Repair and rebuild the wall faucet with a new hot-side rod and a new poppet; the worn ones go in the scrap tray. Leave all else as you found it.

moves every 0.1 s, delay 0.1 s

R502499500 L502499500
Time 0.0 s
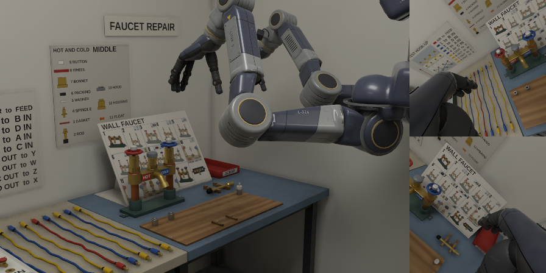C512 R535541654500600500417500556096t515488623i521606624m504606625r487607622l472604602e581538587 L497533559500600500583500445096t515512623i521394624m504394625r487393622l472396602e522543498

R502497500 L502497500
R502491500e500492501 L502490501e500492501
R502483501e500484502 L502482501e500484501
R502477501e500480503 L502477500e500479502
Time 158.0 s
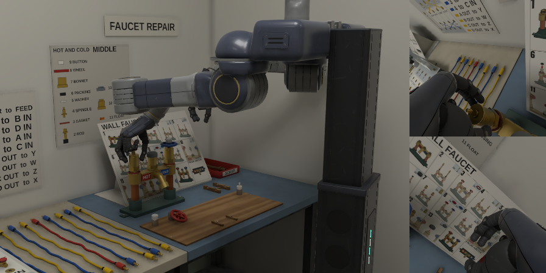C512 R495572679500600500421500561028t515525624i523568625m506568625r490540566l479539559e594523679 L443594623500600501594500535036t515479625i523428626m507427625r490460566l479461559e456537555

L502499498499456500500
L501500498500463500500
L501499498500478500500
hold
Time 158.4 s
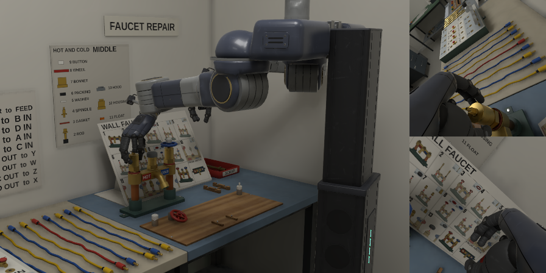C512 R495572679500600500421500561028t515525624i523568625m506568625r490540566l479539559e594523679 L443594623500600500547500588036t515479625i523428626m507427625r490460566l479461559e470538572

hold
L500500497t500499500i500502500m500501500
L500500498500500500500t500494500i500506500m500505500
L500500498500499500500i500506500
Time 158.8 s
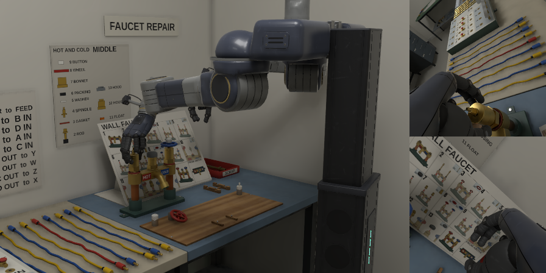C512 R495572678500600500421500561028t515525624i523568625m506568625r490540566l479539559e594523679 L443594623500600500545500589035t515478625i523428626m507428625r490460566l479461559e470538572

L501499499500500500500t500495500i500507500m500505500
L501499498500502500500t500501500i500507500m500505500
Lt500499499i500503499m500501499
L501500498501503500500t501489497i499506497m500504498r500500499
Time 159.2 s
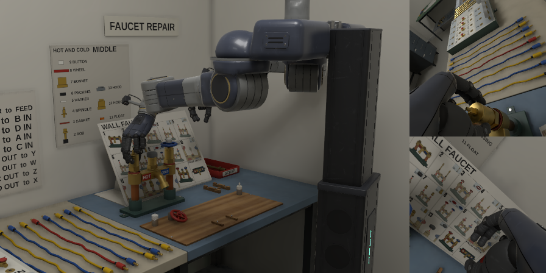C512 R495572679500600500421500561028t515525624i523568625m506568625r490540566l479539559e594523679 L443594623500600499546501589027t515476625i524435627m507433626r490460566l479461559e470538572

L501499499501517500500t502479495i499509497m499506497r500500497l500500498e486499487
L500499499500533500500t502475492i498513496m499510496
L500499498500543500500t502477493r500500497l501500497
L500499498500549500500t501484496i498511497m500507498r500500497e471496463
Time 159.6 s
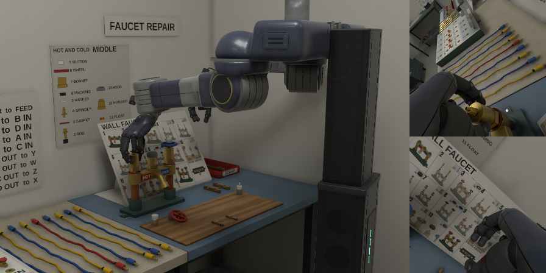C512 R495572679500600500421500561028t515525624i523568625m506568625r490540566l479539559e594524679 L443595623500600500573500569024t515473624i524434626m506434625r490460563l479461557e461538562

L500499498500553500500l501499498
L500499498500555500500t501481494i499512496m500508497r500500497l500500498e473492455
L500499498500555500500t501478493i499513496l500500498e476490453
L500499498501555499500t501476492m500509496r500499497l500500498
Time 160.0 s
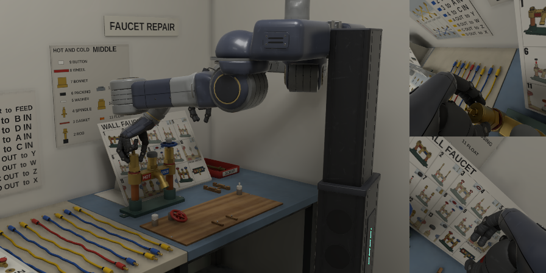C512 R495572679500600500421500561028t515525624i523568625m506568625r490540566l479539559e594523679 L443595623500600500600500506024t515474624i524435626m506435625r490460561l479460555e452536548

L500499498501554499500l500499498e484495449
L500499498501553500500m500509497r500499498l500499498
L500499498500550500500e493492463
L500499498500544500500t501478493r500499499l500499499
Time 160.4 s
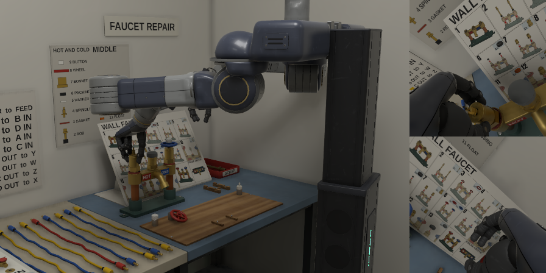C512 R495572679500600500421500561028t515525624i523568625m506568625r490540566l479539559e594524679 L443595623500600499566500425023t516472624i525434626m506434625r490459557l479459552e445532524

L500499498501538499500e499503484
L499499498501535499500
L499499498501534499500i497514496m500510496r499499499
L500499499501534499500
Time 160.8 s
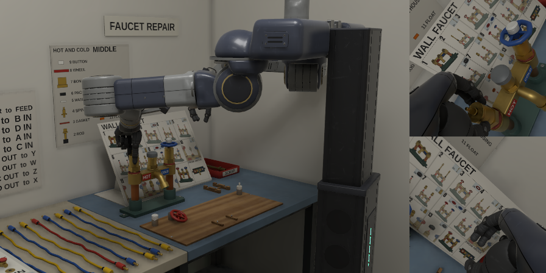C512 R495572679500600500421500561028t515525624i523568625m506568625r490540566l479539559e594523679 L443595623499600499521499402023t516472624i525434626m506434625r490458557l478459551e445534519

L500499499500535499500
L499499499500539500500
L499499499500542500500e508521532
L500499498500545500500
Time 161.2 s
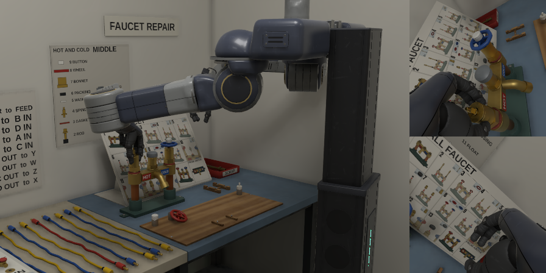C512 R495572679500600500421500561028t515525624i523568625m506568625r490540566l479539559e594523679 L443595623499600500467500406023t516472624i524434626m506434625r490458556l478458551e446542523

L499500498500547499500
L500500498500542499500
L500499498500524500500
Lt500479493r500499500
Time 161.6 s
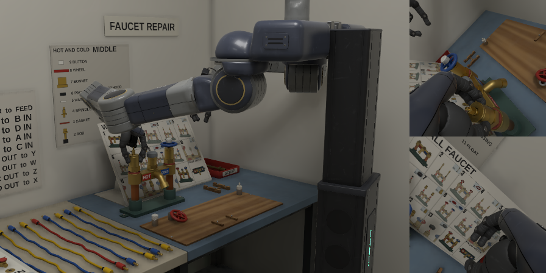C512 R495572679500600500421500561028t515525624i523568625m506568625r490540566l479539559e594523679 L443595623500600501416501445023t516472624i524434626m506434625r490458556l478458551e451544542

Lt499485496i498511497m500507498
hold
Lt500490497i499508498m500505498
Lt501497499i500502499m500502499
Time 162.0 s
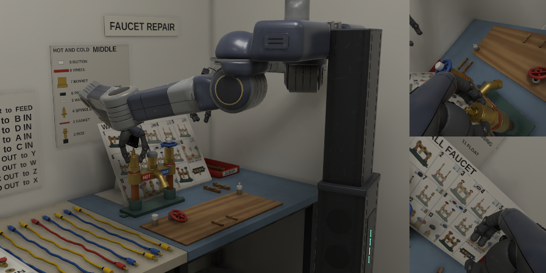C512 R495572678500600500421500561028t515525624i523568625m506568625r490540566l479539559e594523679 L443595623500600500413500451024t515473624i524434626m506433625r490457556l478458551e452543545

L500499498500493500500t501501500i500499500m500499500
L500500498499475501500t501502500i500498500m500498500e491506471
L500500498500459500500t500503500i500497500m500497500
L501499498501453500500t500504500i499494500m500496500r500501501l500500501e490508453
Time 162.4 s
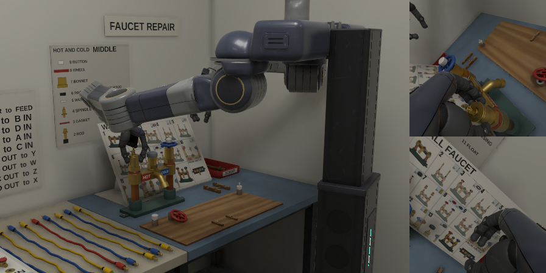C512 R495572679500600500421500561028t515525624i523568625m506568625r490540566l479539559e594523679 L443595623499600499422499438028t515474624i525432626m506431626r490457556l478458551e450544539

L501499498501453500500i499495499m500496500r500502504
L502499499501456500500i499497499m500498500r500501504l501502505
L502499500501459499500i500501500r500501503l500501503e495488480
L502499500501461499500m500501500r500501506l501503504e496487490
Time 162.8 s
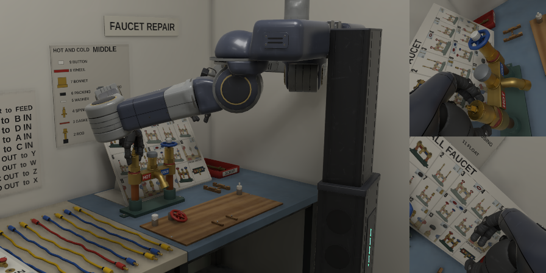C512 R495572678500600500421500561028t515525624i523568625m506568625r490540566l479539559e594524679 L443595623500600500486500401036t515478624i524426625m506427625r490459560l479460554e446544520

L501499499500462500500l501502503
L501499499500462500500
L501499499500462500500r500500502
L501499499500458500500l500499501
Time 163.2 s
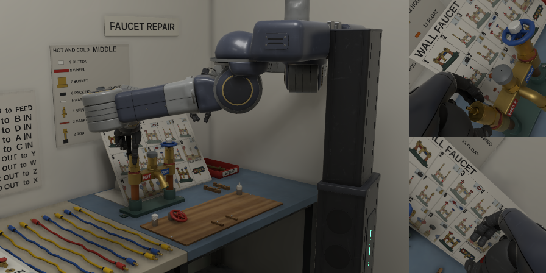C512 R495572678500600500421500561028t515525624i523568625m506568625r490540566l479539559e594524679 L443595623500600500542500409035t515478624i524428626m506428625r490460565l479462558e446540521

L500500499500453500500
L501500500500449500500e508501541
L500499500500446500500l500500501
L500499499500445500500
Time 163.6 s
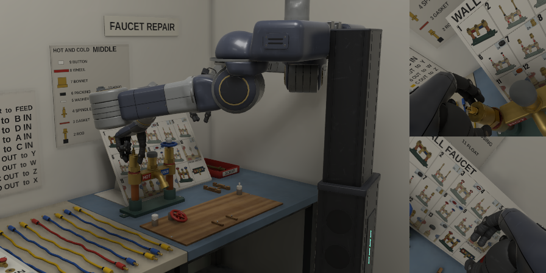C512 R495572679500600500421500561028t515525624i523568625m506568625r490540566l479539559e594523679 L443595623501600500586500450035t515478624i524428626m506428625r490460566l479461559e447541532

L501500498499445500500e523505553
L501500498499444500500
L501500498499444500500e530500549
L502501498499447499500
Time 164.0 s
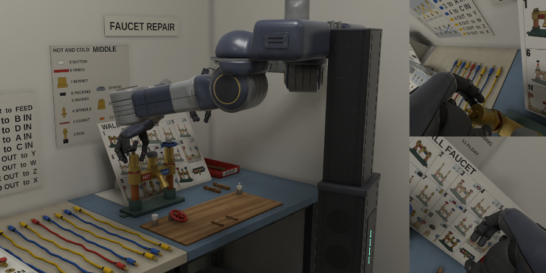C512 R495572679500600500421500561028t515525624i523568625m506568625r490540566l479539559e594523679 L443595623500600501592500539035t515478624i524428626m506428625r490460566l479461559e459543558

L502499498500452500500
L502500497500458500500
L502500497500475500500
L501499498500492500500
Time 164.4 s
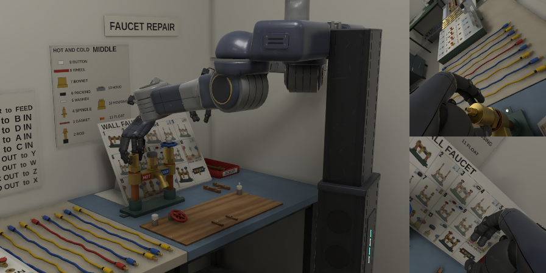C512 R495572679500600500421500561028t515525624i523568625m506568625r490540566l479539559e594523679 L443595623500600500547500588035t515478624i524428626m506428625r490460566l479461559e470542571

L500499498500499500500
hold
hold
L500499498500500500500t500496500i500506500m500505500
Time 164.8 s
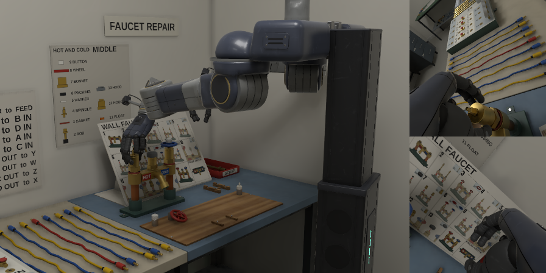C512 R495572678500600500421500561028t515525624i523568625m506568625r490540566l479539559e594523679 L443595623500600500545500589035t515478624i524428626m506428625r490460566l479461559e471541571

L500499498500499500500
L501499498500500500500t500496501i500507500m500506500
L501500498500502500500t500501500i500507500m500505500
Lt500499499i500503499m500501499
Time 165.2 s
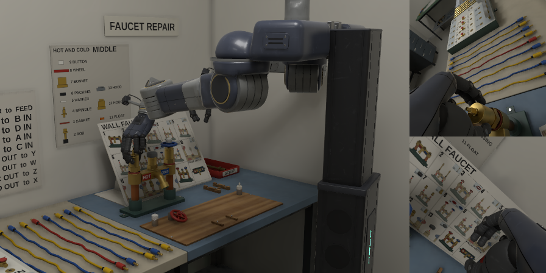C512 R495572679500600500421500561028t515525624i523568625m506568625r490540566l479539559e594523679 L443595623500600500545500589027t515476625i524434626m506434626r490460566l479461559e471541571

L501500499500503500500t500490498i499505498m500504498r500500499l500499499
L501499499500517500500t501480495i498508497m499507497r500500497l501500497e488500489
L500499499500533500500t502476493i498512496m499510496l501499497
L500499498501543500500t501478493r500500497
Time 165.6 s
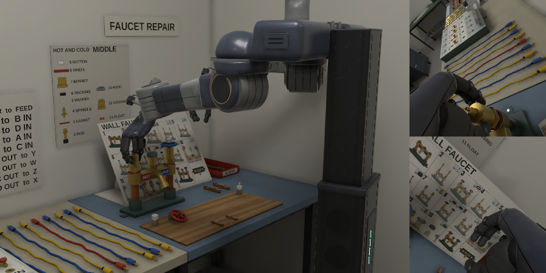C512 R495572679500600500421500561028t515525624i523568625m506568625r490540566l479539559e594523679 L443595623500600500561500580024t516474624i524434626m506434625r490460564l479461557e468542569

L500499498501549500500i498514496m500511496r500500497l501500498e470500462
L500499498500553500500i498513496r500500497l500500498
L500499498500555500500r500500497l500500498e473495455
L500499498500555500500
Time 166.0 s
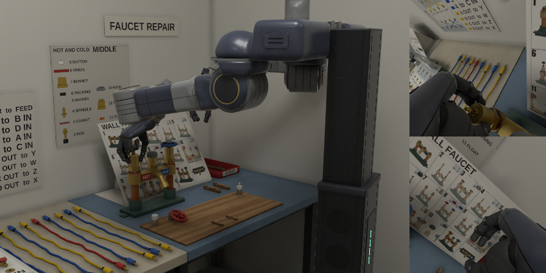C512 R495572679500600500421500561028t515525624i523568625m506568625r490540566l479539559e594523679 L443595623500600500600500506023t515474624i524435625m506435625r490460561l479460554e453542548

L500499498500555500500t501477493r500499497l500499498e480495450
L500500498500555500500
L501500498500555499500e489497453
L501500497500552499500r500499498l500499498e493493463
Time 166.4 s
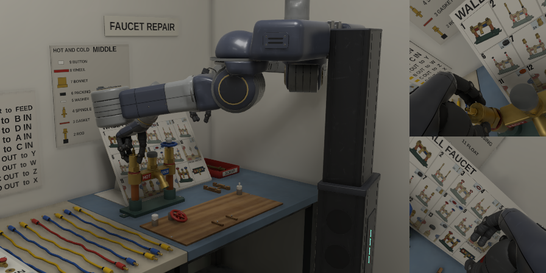C512 R495572679500600500421500561028t515525624i523568625m506568625r490540566l479539559e594523679 L443595623500600499579500438023t516473624i524435625m506435625r490459558l479459553e447541532

L500500497501545499500
L500500498501540499500e499501483
L500499498501538500500t500479493i498514496r499499499
L499499498501537500500
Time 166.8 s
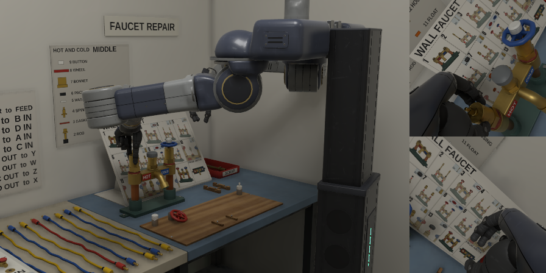C512 R495572679500600500421500561028t515525624i523568625m506568625r490540566l479539559e594523679 L443595623499600500516500401023t516473624i524434626m506434625r490458556l478458551e445539519

L499499498500536499500
L499500498500538499500
L499500498500543499500
L499499498500546499500e506501539
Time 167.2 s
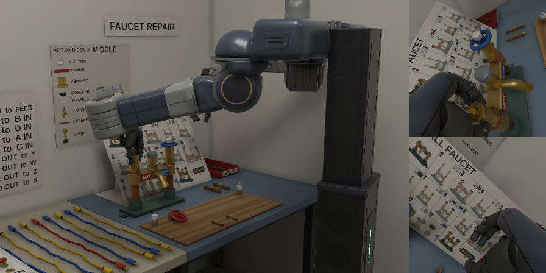C512 R495572679500600500421500561028t515525624i523568625m506568625r490540566l479539559e594523679 L443595623499600500459500409023t516473624i524434626m506434625r490458556l478458551e447546525

L499500498499547499500
L499500498499546500500
L500499498500532499500
hold
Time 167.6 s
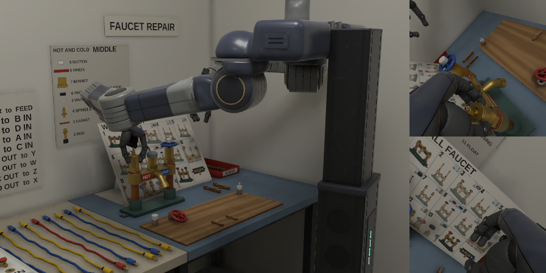C512 R495572679500600500421500561028t515525624i523568625m506568625r490540566l479539559e594523679 L443595623499600500415500447023t515473624i524434626m506434625r490458556l478458551e450543541

L500499498500502500500
hold
Lt500482495i498512497m500510497r500499500
Lt500493499i499505499m500504499
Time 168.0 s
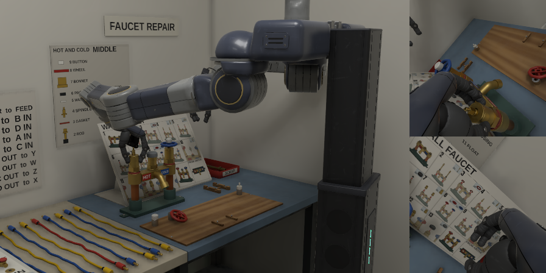C512 R495572678500600500421500561028t515525624i523568625m506568625r490540566l479539559e594523679 L443595623500600501413500451023t515473624i524434626m506434625r490458556l478458551e452542545

L500499498499497500500t500501500i500499500m500499500r500501500
L499500498499482500500t500502500i500498500m500498500r500501500e493503481
L499500498500464500500t500503500i500497500m500497500
L500499498501455499500t500504500i500497500m500497500e488507453
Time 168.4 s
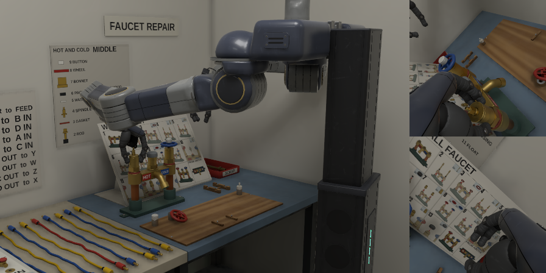C512 R495572679500600500421500561028t515525624i523568625m506568625r490540566l479539559e594523679 L443595623499600499423499437028t515475624i524431626m506431626r490458556l478458551e450543541

L501498498501453499500i500496499m500496499r500500503l500501503
L502499499500454499500i499497499r500501503
L502499500501458500500m500499500r500501507l501502506
L502499500501461500500i499500500l500501504
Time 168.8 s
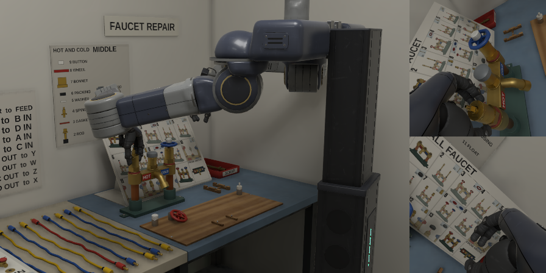C512 R495572678500600500421500561028t515525624i523568625m506568625r490540566l479539559e594523679 L443595623500600499480499402036t515478624i524427625m506427625r490459559l478460553e447544523

L502499499501463500500i500501500l500500503
L501499499500463500500r500500502l500500502
L500499499500463499500r500500502
L501499500500462500500r500500502
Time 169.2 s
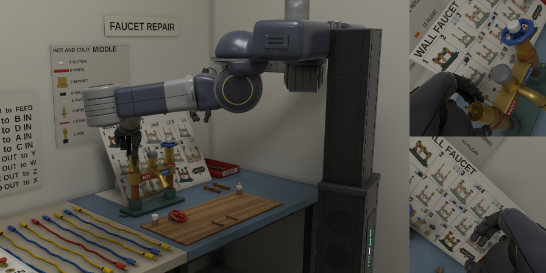C512 R495572679500600500421500561028t515525624i523568625m506568625r490540566l479539559e594523679 L443595623500600500535500406036t515478624i523428625m506428625r490459564l478460558e445538519

L501499500500458500500l501500501
L500499500500453500500e505499534
L500500499500449500500
L500499499500446501500e514502549
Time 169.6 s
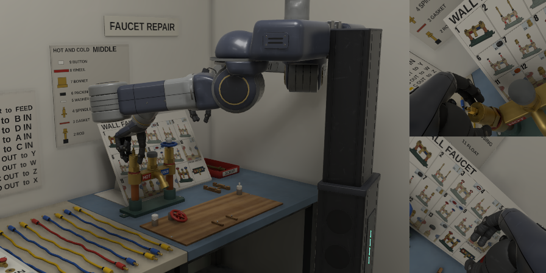C512 R495572678500600500421500561028t515525624i523568625m506568625r490540566l479539559e594523679 L443595623501600500585500447035t515478624i523428625m506428625r490459566l479461559e446537529

L501500499499445500500
L501499499499445500500e524505552
L502500498499445500500
L501500498499445500500e531503546
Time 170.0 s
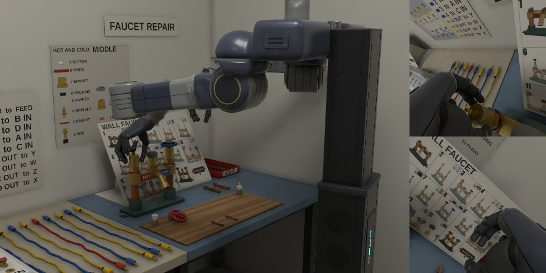C512 R495572679500600500421500561028t515525624i523568625m506568625r490540566l479539559e594523679 L443595623499600501594500535035t515478624i523428625m506428625r490459566l479461559e456540555

L502501497499449499500
L502499498500455500500
L502500498500463500500
L501500497500478500500
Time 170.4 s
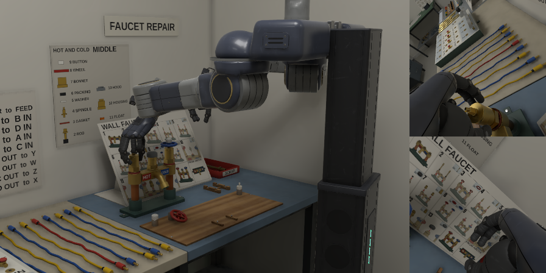C512 R495572679500600500421500561028t515525624i523568625m506568625r490540566l479539559e594523679 L443595623500600500551500586035t515478624i523428625m506428625r490459566l479461559e469540570

hold
hold
Lm500501500
L500499499500500500500t500495500i500505500m500505500
